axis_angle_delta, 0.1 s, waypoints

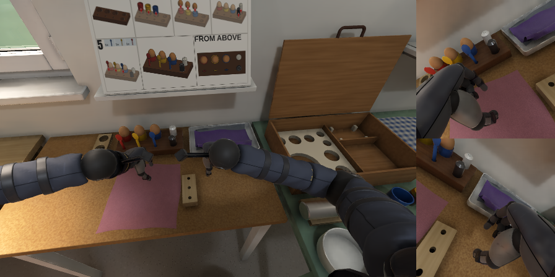R 496 -91 90, 2 9 -100, 99 -12 1, 26, tips 15 18 124, 15 75 125, 7 43 74, -10 41 66, -21 39 60. L 521 107 88, -2 -21 -98, -99 12 -1, 26, tips 15 -19 124, 15 -75 125, 6 -43 74, -10 -40 66, -21 -39 60. Base. Head -12 46. Camera 129 -17 616, 68 -14 -72, -21 -98 0

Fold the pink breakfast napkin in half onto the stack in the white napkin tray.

right position: -0.9 3.7 -0.2; rotation: -0.20 -0.36 0.91 0.6; gripper: 2.5; thumb: 0.0 0.0 0.0; index: 0.0 0.0 0.0; middle: 0.0 0.0 0.0; ring: 0.0 0.0 0.0; little: 0.1 0.0 0.0
left position: -0.8 3.6 -0.2; rotation: -0.73 -0.30 0.62 0.3; gripper: 2.5; thumb: 0.0 0.0 0.0; index: 0.0 0.0 0.0; middle: 0.0 0.0 -0.1; ring: 0.0 0.0 0.0; little: 0.0 0.0 0.0
base: 0.0 0.0 0.0
head: 0.4 0.0
